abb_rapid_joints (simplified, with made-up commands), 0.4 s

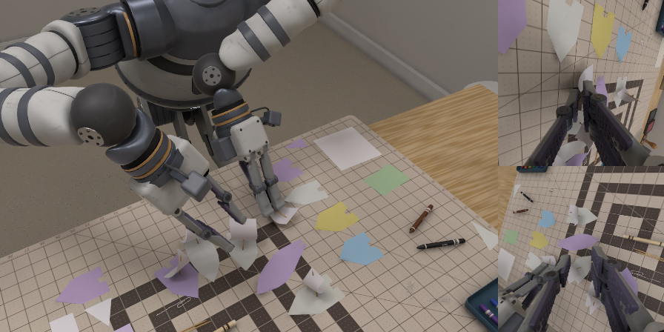R joints 129 55 95 99 109 72 27, 497 -168 128, 25 48 -84, 35 -85 -39, 30. L joints 151 -8 66 107 -97 -74 36, 425 -55 42, 60 11 -79, 77 16 61, 5. Torso joints 347. Camera 864 -327 627, -63 34 -69, 47 88 0
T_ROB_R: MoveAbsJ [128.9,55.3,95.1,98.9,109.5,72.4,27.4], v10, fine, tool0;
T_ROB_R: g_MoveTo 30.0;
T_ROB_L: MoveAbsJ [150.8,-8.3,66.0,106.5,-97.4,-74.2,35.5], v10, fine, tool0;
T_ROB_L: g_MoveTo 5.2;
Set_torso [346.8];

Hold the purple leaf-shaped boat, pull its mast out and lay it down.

T_ROB_L: MoveAbsJ [150.2,-8.8,65.2,106.9,-98.2,-73.6,36.1], v20, fine, tool0;
T_ROB_L: g_MoveTo 15.2;
